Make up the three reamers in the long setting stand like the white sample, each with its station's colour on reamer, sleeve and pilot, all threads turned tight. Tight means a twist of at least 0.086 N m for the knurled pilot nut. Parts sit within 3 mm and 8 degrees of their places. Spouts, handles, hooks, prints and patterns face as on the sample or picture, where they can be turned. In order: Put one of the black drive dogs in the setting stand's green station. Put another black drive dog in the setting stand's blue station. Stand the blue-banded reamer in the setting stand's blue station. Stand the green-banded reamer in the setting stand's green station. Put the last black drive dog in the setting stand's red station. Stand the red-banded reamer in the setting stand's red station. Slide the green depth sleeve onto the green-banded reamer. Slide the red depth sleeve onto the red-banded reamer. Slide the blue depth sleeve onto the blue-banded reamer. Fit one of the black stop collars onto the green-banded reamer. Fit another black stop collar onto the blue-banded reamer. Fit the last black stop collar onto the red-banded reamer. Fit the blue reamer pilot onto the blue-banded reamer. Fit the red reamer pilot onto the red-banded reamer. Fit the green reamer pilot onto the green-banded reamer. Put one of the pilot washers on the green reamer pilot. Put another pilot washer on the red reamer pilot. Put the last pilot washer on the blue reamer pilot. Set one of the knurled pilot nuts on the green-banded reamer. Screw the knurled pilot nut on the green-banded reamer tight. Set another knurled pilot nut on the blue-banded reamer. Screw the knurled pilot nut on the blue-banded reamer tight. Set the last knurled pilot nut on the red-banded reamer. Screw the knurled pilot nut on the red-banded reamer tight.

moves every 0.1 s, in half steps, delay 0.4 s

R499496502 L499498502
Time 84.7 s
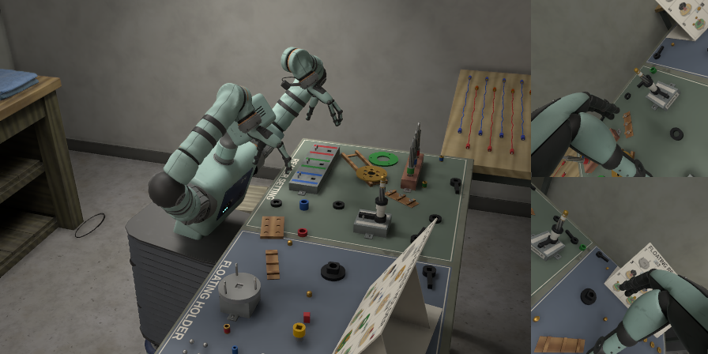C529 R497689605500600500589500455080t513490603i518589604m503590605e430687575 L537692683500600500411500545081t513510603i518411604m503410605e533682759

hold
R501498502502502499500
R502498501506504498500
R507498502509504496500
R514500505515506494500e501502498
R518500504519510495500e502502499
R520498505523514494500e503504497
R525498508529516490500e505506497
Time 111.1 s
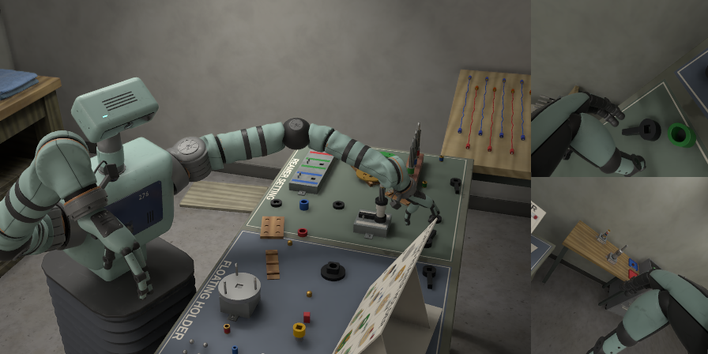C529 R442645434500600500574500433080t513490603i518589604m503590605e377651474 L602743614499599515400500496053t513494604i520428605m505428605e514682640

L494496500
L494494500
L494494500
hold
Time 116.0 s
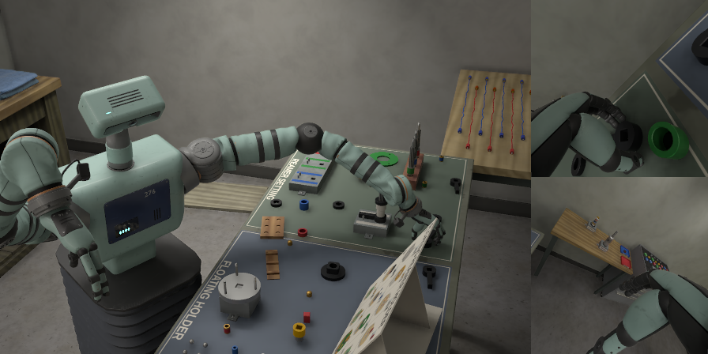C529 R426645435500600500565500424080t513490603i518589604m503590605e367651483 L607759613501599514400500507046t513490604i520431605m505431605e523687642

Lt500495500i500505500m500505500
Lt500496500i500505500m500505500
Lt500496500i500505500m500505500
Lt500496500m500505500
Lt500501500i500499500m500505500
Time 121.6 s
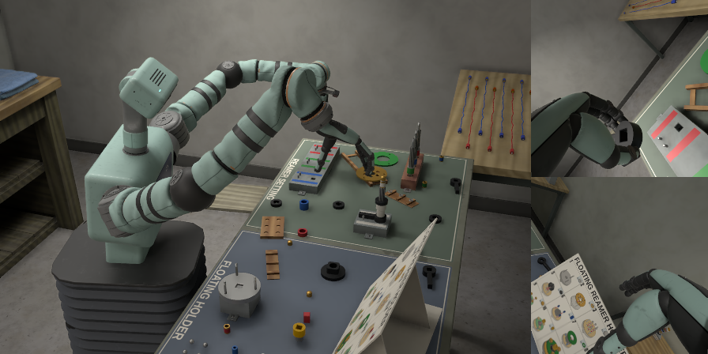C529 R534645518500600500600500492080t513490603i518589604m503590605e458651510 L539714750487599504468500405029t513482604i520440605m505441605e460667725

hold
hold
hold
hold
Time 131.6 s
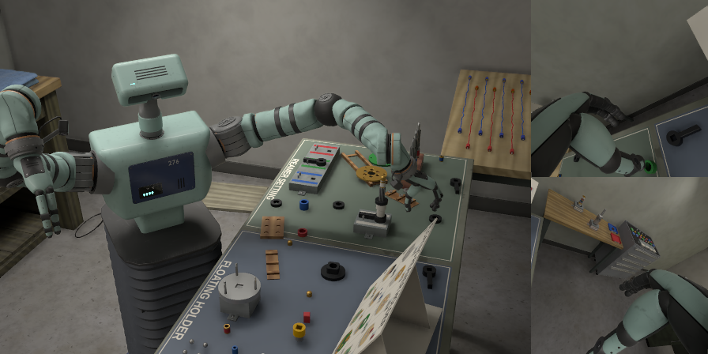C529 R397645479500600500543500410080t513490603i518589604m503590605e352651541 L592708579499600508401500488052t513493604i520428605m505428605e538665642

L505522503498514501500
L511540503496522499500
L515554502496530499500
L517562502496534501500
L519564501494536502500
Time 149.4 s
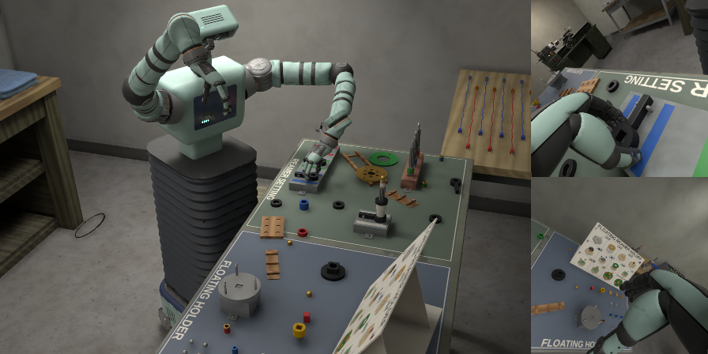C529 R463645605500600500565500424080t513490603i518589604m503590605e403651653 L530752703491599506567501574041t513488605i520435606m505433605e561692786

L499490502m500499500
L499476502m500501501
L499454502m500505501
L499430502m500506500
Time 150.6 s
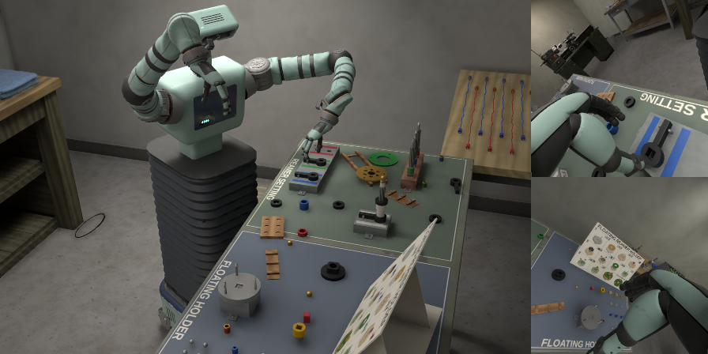C529 R463645605500600500565500424080t513490603i518589604m503590605e403651653 L530726703492599506567501574052t513493605i520429606m506428605e559677788

L568472513499466498500t499500500i501500500m500501500
L570486513499464498500t500492499i500504499m500504499e496488526
L568496513499464496500t500499500i500501500m500501500e496488524
L566498514499466496500t500495499i500503499m500504499
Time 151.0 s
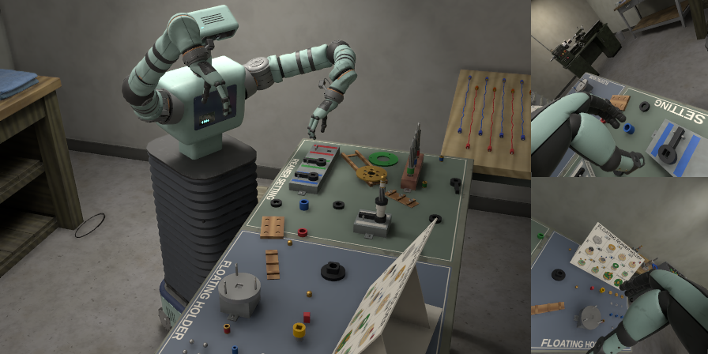C529 R463645605500600500565500424080t513490603i518589604m503590605e403651653 L537709704491600505557501582044t513490605i520433606m505433605e558671793

L566498514499466496500t500501500i500499500m500499500
L567498511499464496500m500499500
L567496511499464496500i500499500
L567496511499464496500
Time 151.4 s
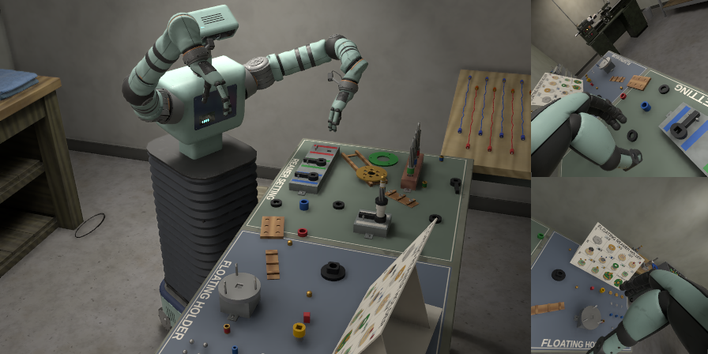C529 R463645605500600500565500424080t513490603i518589604m503590605e403651653 L553707706492600502533501595037t513486604i520436605m505436605e557669800

L565498512501466496500
L565496512501466498500
L567496511501464498500
L567498511501464496500
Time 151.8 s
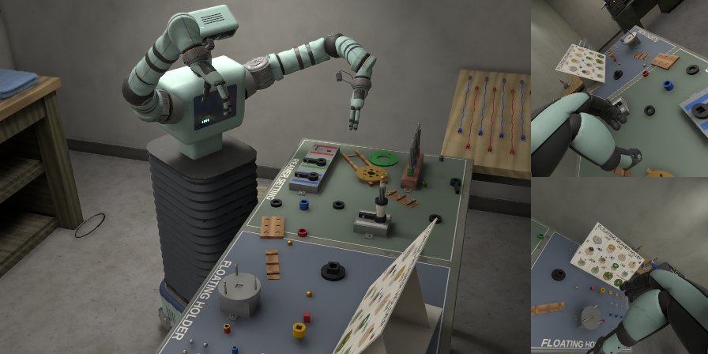C529 R463645605500600500565500424080t513490603i518589604m503590605e403651653 L568707709494600500506501600038t513486604i520435605m505435605e557669803

L565498512501464496500
L565498512501464496500
L565496512501466496500
L565496512501466496500e502494475
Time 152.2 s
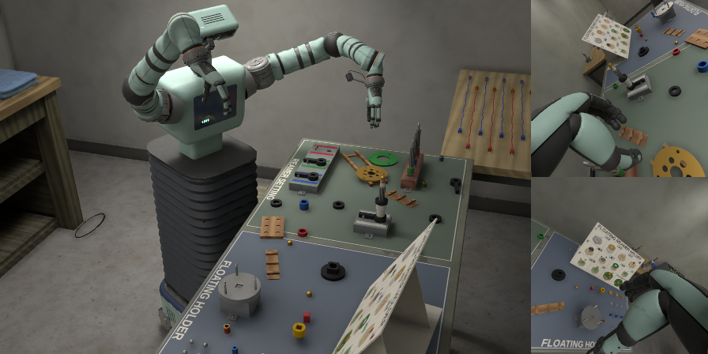C529 R463645605500600500565500424080t513490603i518589604m503590605e403651653 L581707711495600499483500599038t513486604i520435605m505435605e557669804

L565498512501464498500e499492473
L565496510501464498500
L565496510501466496500
L560498509501468496500
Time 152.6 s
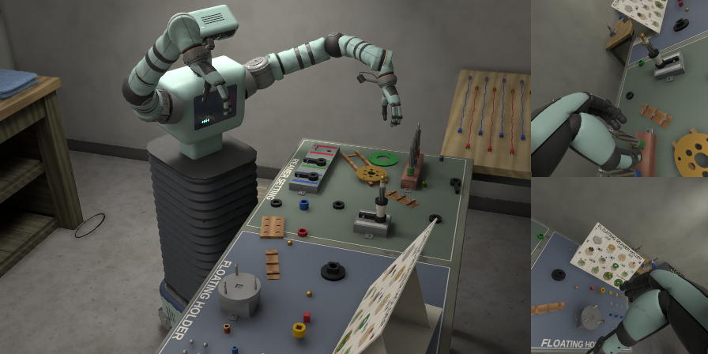C529 R463645605500600500565500424080t513490603i518589604m503590605e403651653 L598707714498600499454500589038t513486604i520435605m505435605e557668801

L548510508501474498500
L526534506501484498500
L511536503501492498500
L502516501
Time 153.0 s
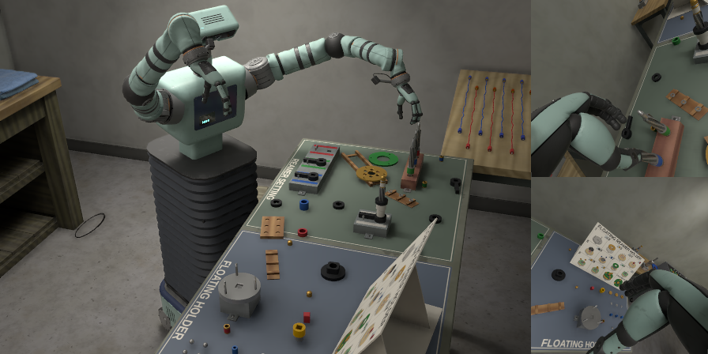C529 R463645605500600500565500424080t513490603i518589604m503590605e403651653 L613707716499600499433500574038t513486604i520435605m505435605e557668794

hold
hold
hold
hold
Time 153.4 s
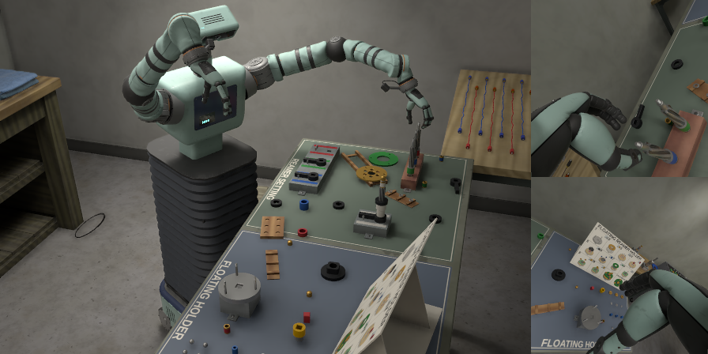C529 R463645605500600500565500424080t513490603i518589604m503590605e403651653 L619714717500600500425500566038t513486604i520435605m505435605e558670792

L496496501
L494496502
hold
hold
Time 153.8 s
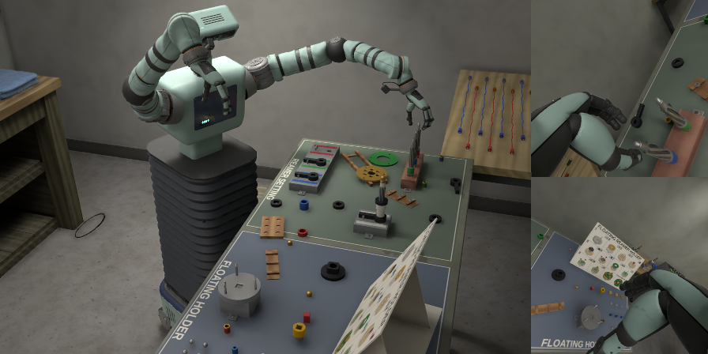C529 R463645605500600500565500424080t513490603i518589604m503590605e403651653 L619714717500600500425500566038t513486604i520435605m505435605e558670792

hold
L499510504
L500524506
L498528507
L497528505
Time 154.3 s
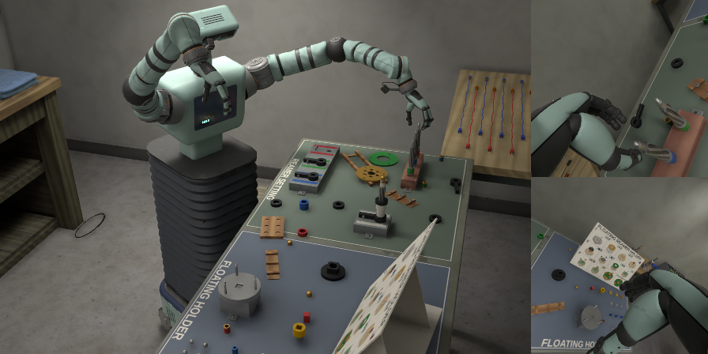C529 R463645605500600500565500424080t513490603i518589604m503590605e403651653 L619713717500600500425500566038t513486604i520435605m505435605e558670793

L497530505
L497532503
L496534501
L498532501
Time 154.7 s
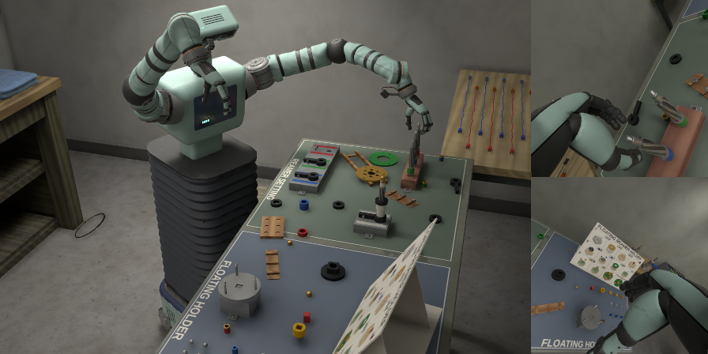C529 R463645605500600500565500424080t513490603i518589604m503590605e403651653 L619720718500600500425500566038t513486604i520435605m505435605e559672794

L498524501
L496512501
L497504503
hold
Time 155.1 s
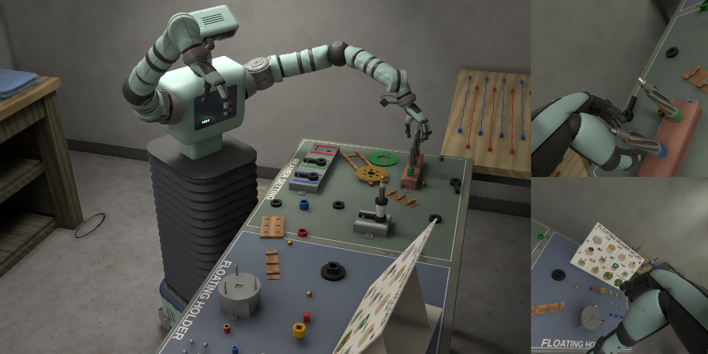C529 R463645605500600500565500424080t513490603i518589604m503590605e403651653 L619728718500600500425500566038t513486604i520435605m505435605e559675794

hold
Lt500497500i500502500m500502500
Lt500495500i500504500m500505500
hold
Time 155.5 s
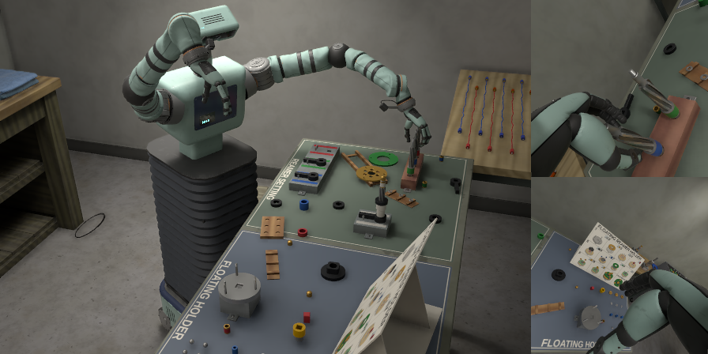C529 R463645605500600500565500424080t513490603i518589604m503590605e403651653 L619730718500600500425500566038t513486604i520435605m505435605e559676794

Lt500496500i500504500m500505500
Lt500496500i500504500m500505500
Lm500505500
Lt500496500i500503500m500505500
Lt500496500i500504500m500505500
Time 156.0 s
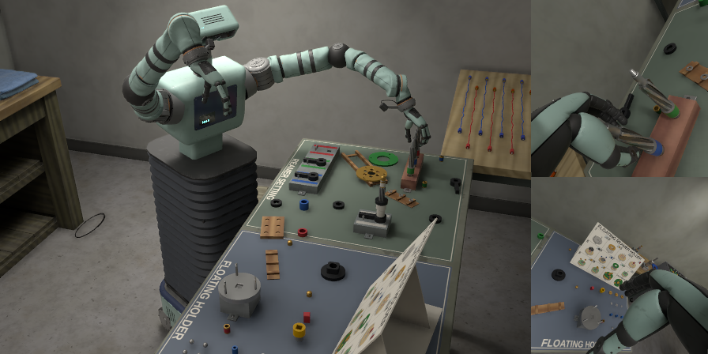C529 R463645605500600500565500424080t513490603i518589604m503590605e403651653 L619730718500600500425500566029t513482604i520439605m505440605e559676794

Lm500505500
Lt499496500i500504500m500505500
Lt499496500i500503500m500505500
Lt500496500i500504500m500503500
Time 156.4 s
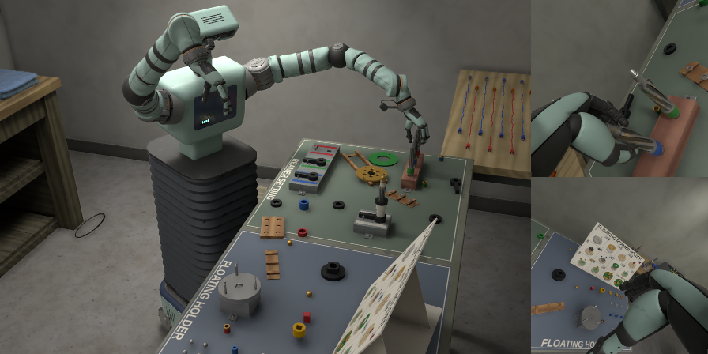C529 R463645605500600500565500424080t513490603i518589604m503590605e403651653 L619730718500600500425500566020t513478604i520443605m505446605e559676794

Lt500501500m500499500
Li500504500
Lt500493498i500501499m500504498
Lt501487497i499502499m500507498
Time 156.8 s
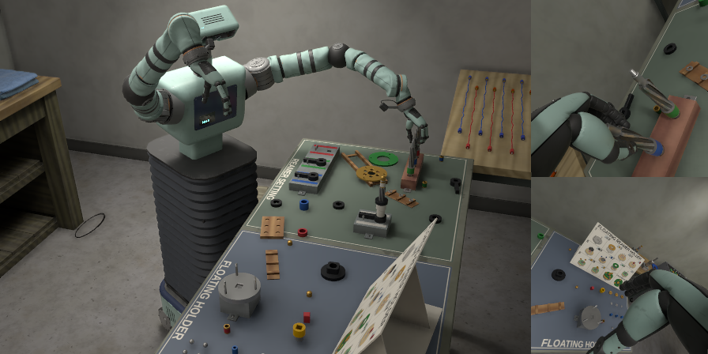C529 R463645605500600500565500424080t513490603i518589604m503590605e403651653 L619730718500600500425500566014t513475605i520448605m505450606e559676794

Lt501490498i500500499m500505499
Li499503499m499505498
Lt501491497i499504499m499506497
Lt500490497i499505499
hold
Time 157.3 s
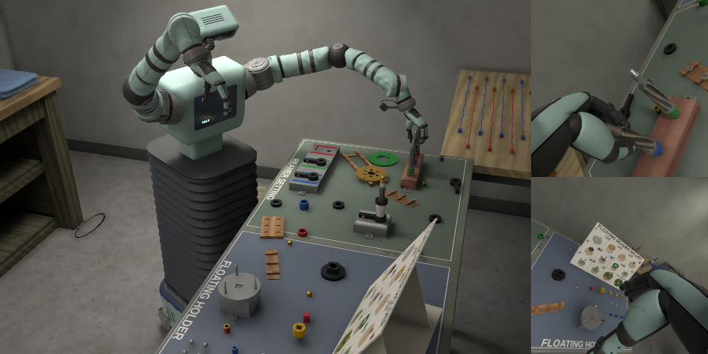C529 R463645605500600500565500424080t513490603i518589604m503590605e403651653 L619730718500600500425500566012t513473604i520448605m506450606e559676794

L498494501
L496482501
L496464501
L496436501t500488496i499505498e494474491
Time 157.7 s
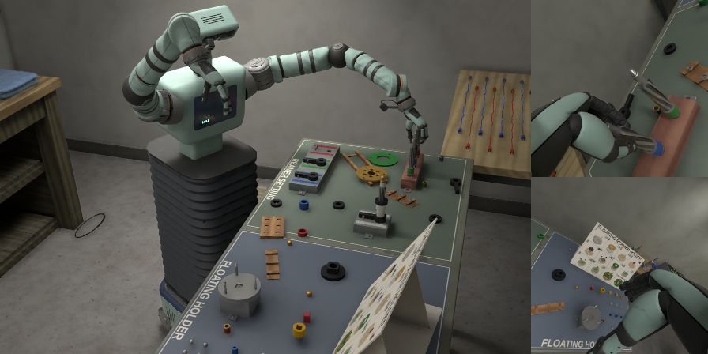C529 R463645605500600500565500424080t513490603i518589604m503590605e403651653 L619730718500600500425500566011t513473604i520448605m505451605e559676794

L494416502t500487496i499506498m500507497
L487420499t500485495
L481438499m500508497
L468462496
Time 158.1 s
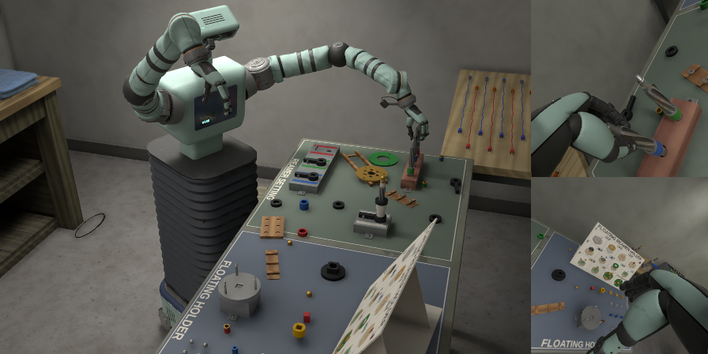C529 R463645605500600500565500424080t513490603i518589604m503590605e403651653 L619723718500600500425500566011t513473604i520448605m505451605e559673794

L450484492
L429494490
L412494486
L399494485
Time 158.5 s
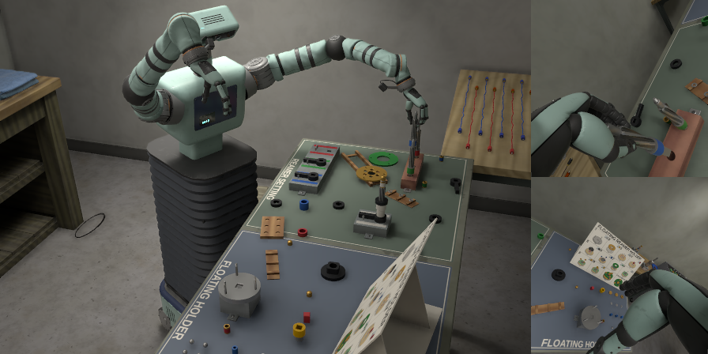C529 R463645605500600500565500424080t513490603i518589604m503590605e403651653 L615711717500600500425500566011t513473604i520448605m506451606e557668795

L392496483
L390496481e492478500
L392496483e492476492
L392496483
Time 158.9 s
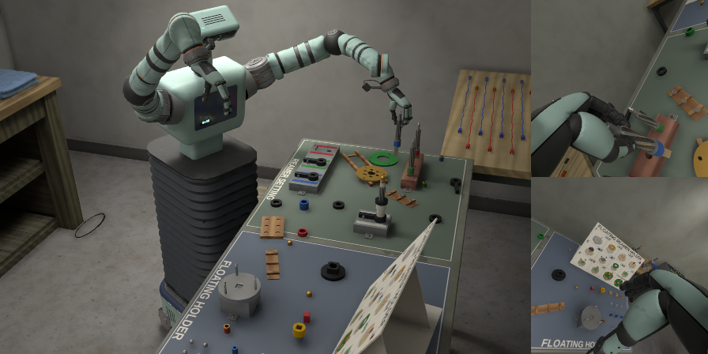C529 R463645605500600500565500424080t513490603i518589604m503590605e403651653 L598711714501600500425501566011t513473604i520448605m506451606e556664801

L390496483
L390496483
L392496483
L394496482
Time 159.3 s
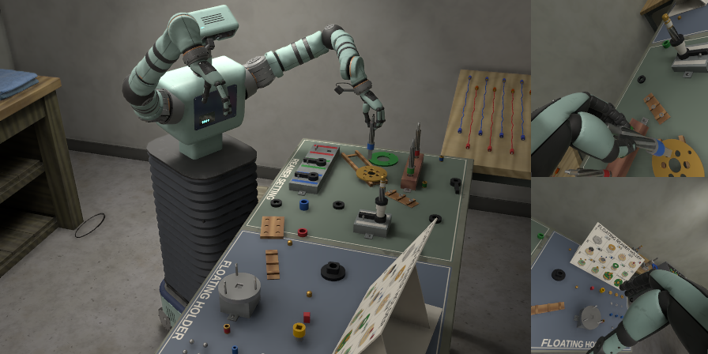C529 R463645605500600500565500424080t513490603i518589604m503590605e403651653 L575711710501600500425501566011t513473604i520448605m506451606e554660801

L396496484
L407502485e482474449
L420510488e483478451
L440516493e487488458
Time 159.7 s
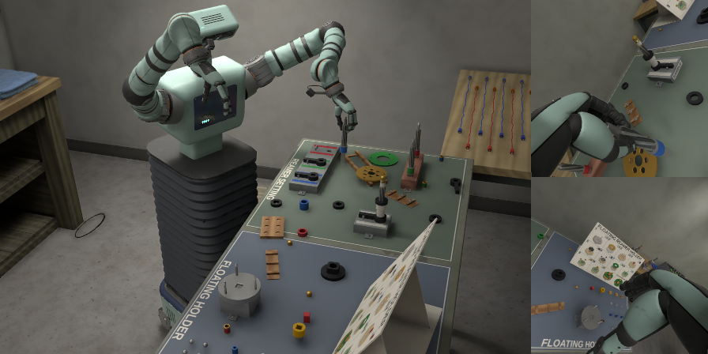C529 R463645605500600500565500424080t513490603i518589604m503590605e403651653 L551711706501600500425501566011t513473604i520448605m506451606e552655794

L458518497t500486496m499508496
L477516498
L490512501
L497504503
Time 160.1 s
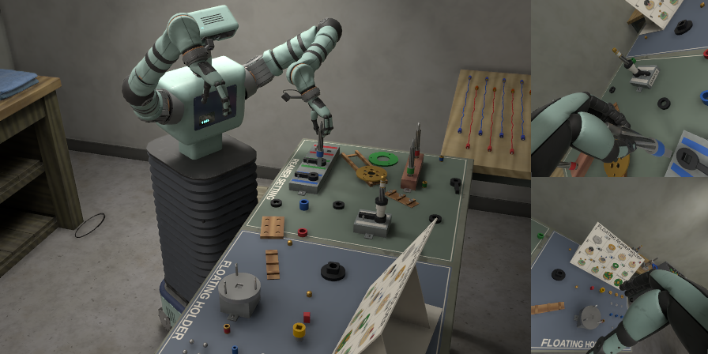C529 R462645604500600500565500424080t513490603i518589604m503590605e403651653 L534713702501600500425500566011t513473604i520448605m506451606e548650784

hold
L499496502
hold
hold
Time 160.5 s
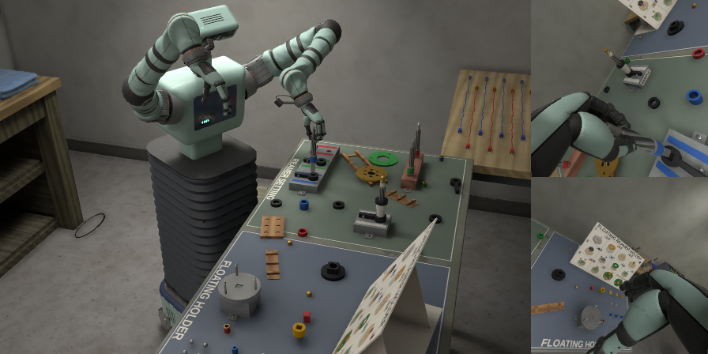C529 R463645604500600500565500424080t513490603i518589604m503590605e403651653 L531717702500600500425500566011t513473605i520448605m505451605e548650781

hold
hold
L501496504
Lt499487495i499507498
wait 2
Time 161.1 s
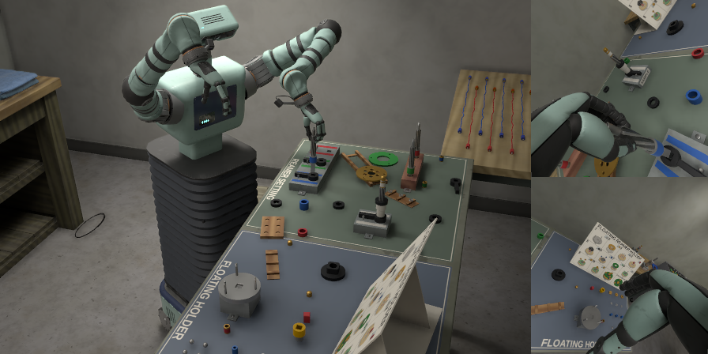C529 R463645604500600500565500424080t513490603i518589604m503590605e403651653 L531717702500600500425500566011t513473605i520448605m505451605e548650780

L499496502500502500500
L499498504500504500500
L499502504500506500500
L499504504500506500500
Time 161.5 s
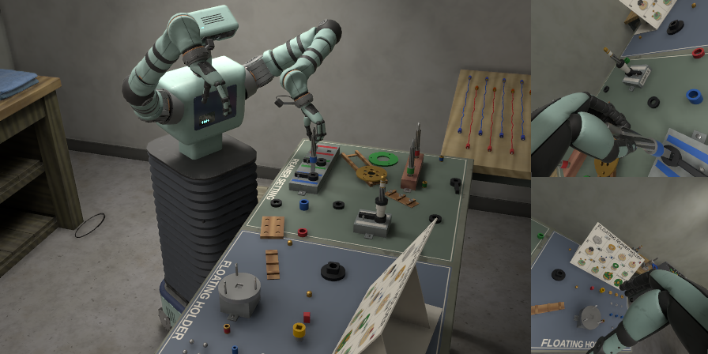C529 R463645605500600500565500424080t513490603i518589604m503590605e403651653 L531717702500600500425500566011t512473604i520448605m505451605e548651781

L499504504500506500500
L499504504500506500500
L499506504498506501500
L499506502
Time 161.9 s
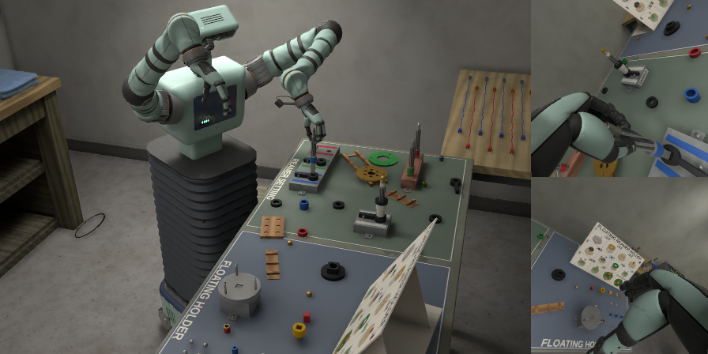C529 R463645605500600500565500424080t513490603i518589604m503590605e403651653 L531718702500600500428500569011t512473604i520449605m505451605e549652781

L499504502
L499502502
hold
L499498502
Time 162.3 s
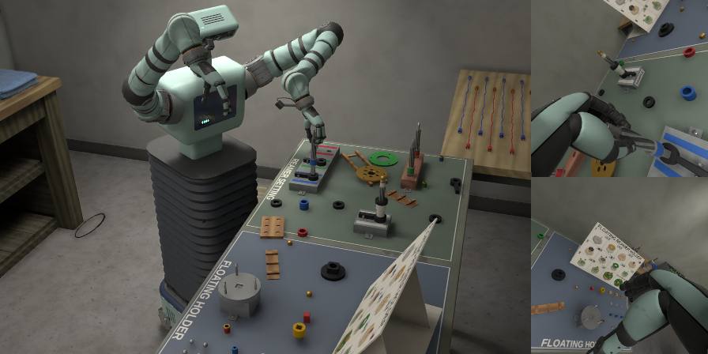C529 R463645605500600500565500424080t513490603i518589604m503590605e403651653 L531720703500600500430500572011t512473604i520449605m505451605e550653782

hold
hold
hold
L499500502
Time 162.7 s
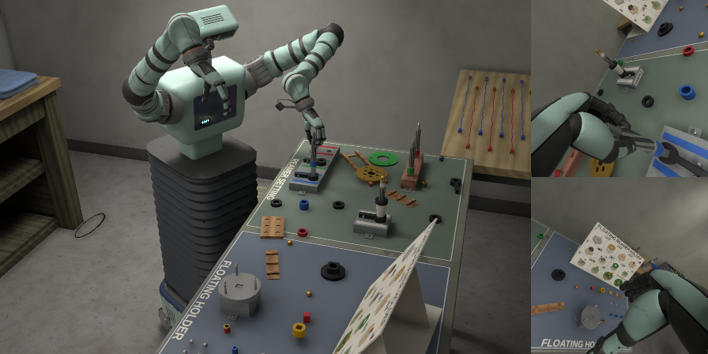C529 R463645605500600500565500424080t513490603i518589604m503590605e403651653 L531721703500600500430500572011t512473604i520449605m505451605e550654782

L499506502
L499512502
L497518503
L497522505
L497520505
L497516503
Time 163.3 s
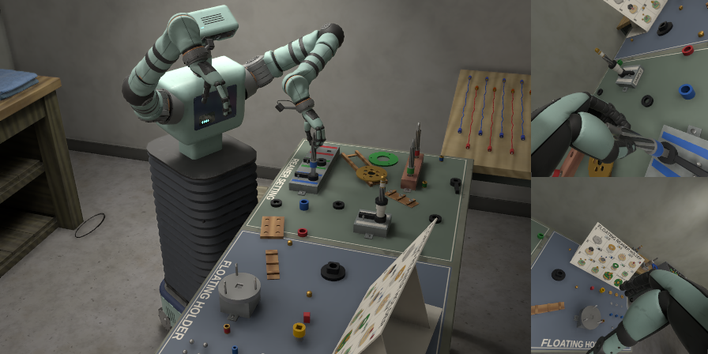C529 R463645605500600500565500424080t513490603i518589604m503590605e403651653 L531723703500600500430500572011t512473604i520449605m505451605e551655781

L499508502
L499502502
hold
hold
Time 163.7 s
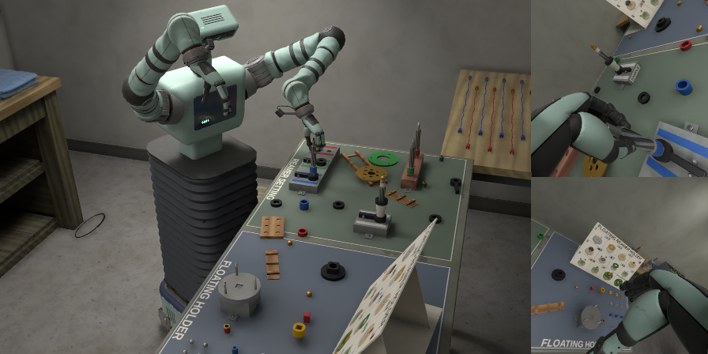C529 R463645605500600500565500424080t513490603i518589604m503590605e403651653 L531728703500600500430500572011t512473604i520449605m505451605e552657780

hold
Lt500490497i499505498m500506497
Lt500496499i500502499m500502499
Lt500501500i500499500m500499500
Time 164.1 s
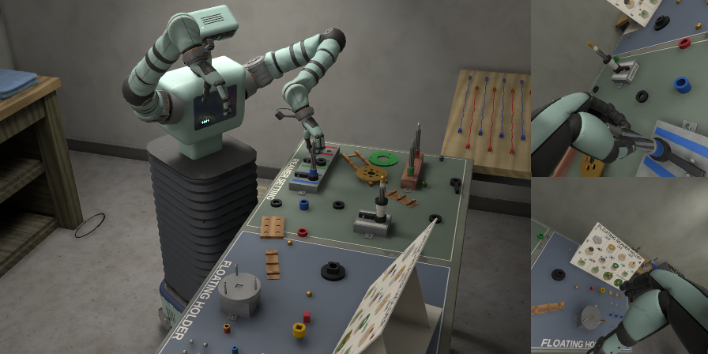C529 R463645605500600500565500424080t513490603i518589604m503590605e403651653 L531729703500600500430500572012t512474604i520449605m505451605e552658779

Lt500501500i500498500
L499498502t500502500i500498500m500498500
Lt500502500i500498500m500497500
Lt500505500i500495500m500492500
Lt500510500i500489500m500487500
hold
Lt501506500
Lm500497500
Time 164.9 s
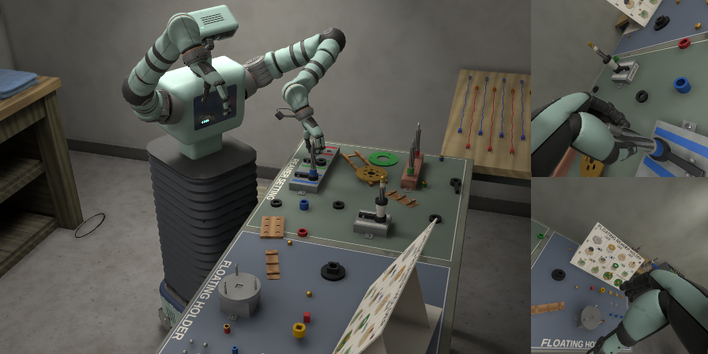C529 R463645605500600500565500424080t513490603i518589604m503590605e403651653 L531729703500600500430500572017t512476604i520446605m505448605e552658779

hold
L499494502
L499482502
L501466502
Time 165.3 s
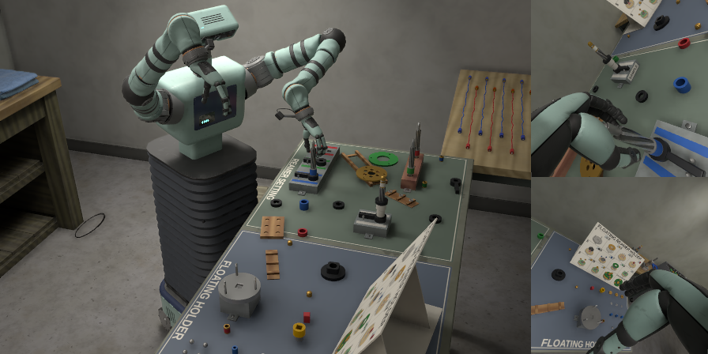C529 R463645605500600500565500424080t513490603i518589604m503590605e403651653 L531729703500600500430500572036t512485604i520436605m505436605e552658779

L501442502
L501424502
L505428503500498500500
L519446501500496500500
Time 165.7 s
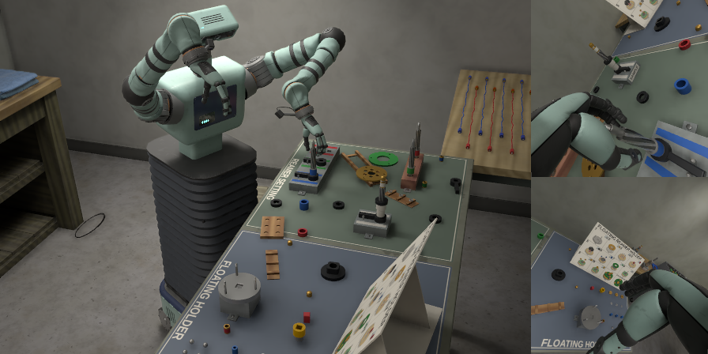C529 R463645605500600500565500424080t513490603i518589604m503590605e403651653 L531726703500600500430500572038t513486604i520435605m505435605e551656781

L549470499502492499500
L579488500502486499500
L595496500500484500500
L603498500498482499500
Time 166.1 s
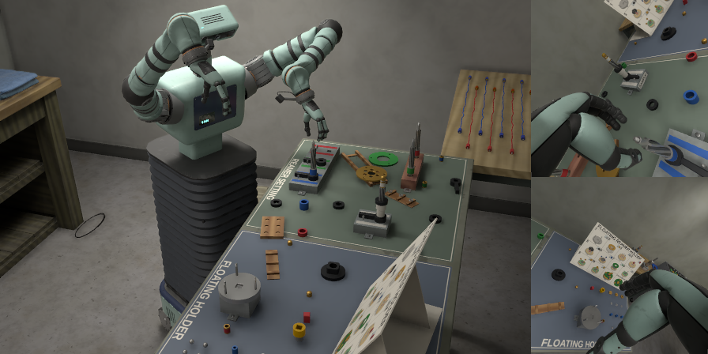C529 R462645605500600500565500424080t513490603i518589604m503590605e403651653 L532713703500600500430500571038t513486604i520435605m505435605e549651784

L603498500499482498500
L603498500499482498500e506512500
L603498500499482498500
L603496498499482498500
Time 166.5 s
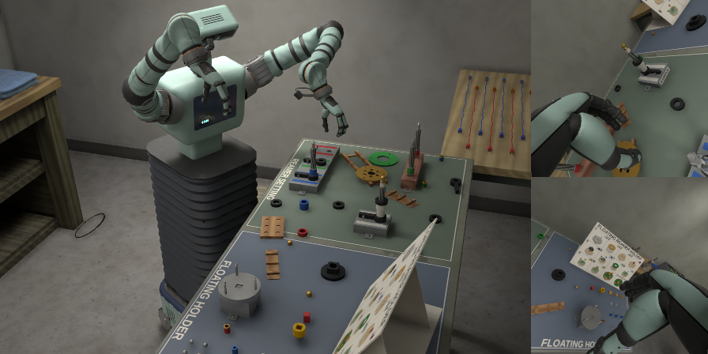C529 R463645604500600500565500424080t513490603i518589604m503590605e403651653 L553711702499600500422499562038t513486604i520435605m505435605e552655790

L605496497499480498500
L605498497499480498500
L603498498499482498500
L603498498499482498500
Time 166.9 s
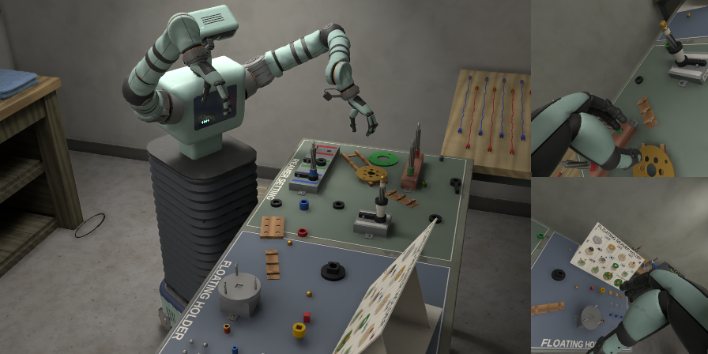C529 R463645605500600500565500424080t513490603i518589604m503590605e403651653 L576711702499600501414499551038t513486604i520435605m505435605e553658789

L597496497499482496500
L586498498497484497500
L560508499499490498500
L531516500499494498500
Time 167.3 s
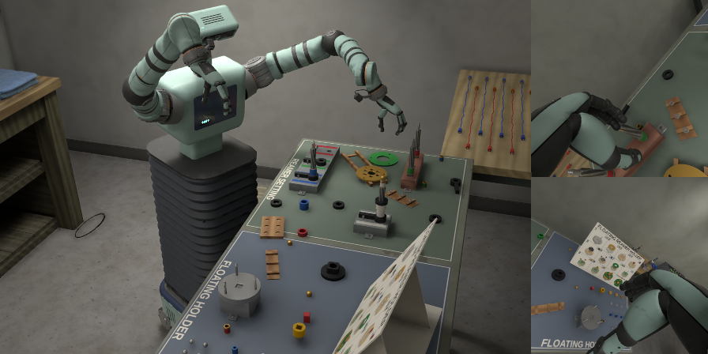C529 R463645605500600500565500424080t513490603i518589604m503590605e403651653 L599711701499600501408498538038t513486604i520435605m505435605e554662782

L511510501
hold
hold
hold
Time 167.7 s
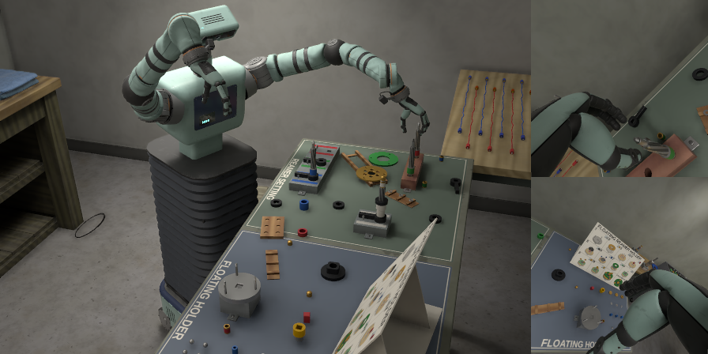C529 R463645605500600500565500424080t513490603i518589604m503590605e403651653 L613713701499600501405499530038t513486604i520435605m505435605e555668774

hold
hold
L498498501
hold
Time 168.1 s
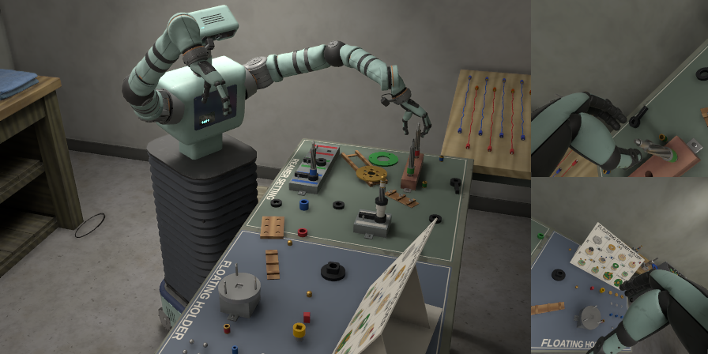C529 R463645605500600500565500424080t513490603i518589604m503590605e403651653 L613714701500600500405500530038t513486604i520435605m505435605e555668774

L496496501
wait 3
L497512505
L496526507
L497528505
